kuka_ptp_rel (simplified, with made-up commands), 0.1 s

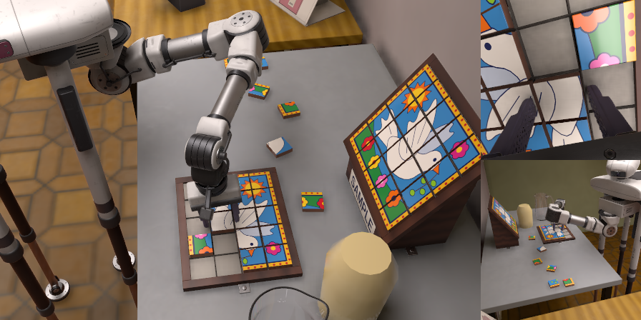R joints 22 107 91 115 81 84 -28, 341 -445 33, 11 -4 -99, -95 30 -11, 60. Torso joints 617. Base. Camera 89 -1083 960, 29 62 -73, 90 -43 -1

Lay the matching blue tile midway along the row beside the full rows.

GRIP(65.2)
